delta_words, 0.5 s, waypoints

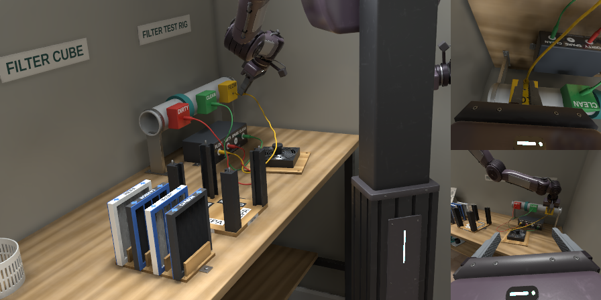R 476 380 1623, -98 7 16, 15 -17 97, 110. L 27 443 1899, -51 81 27, -47 0 -88, 11. Base. Camera 1425, -2 33 94, 100 8 0

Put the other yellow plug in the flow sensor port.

R left 1 tipaway 0 L left 10 away 6 tipaway 0 close 11 B500500501
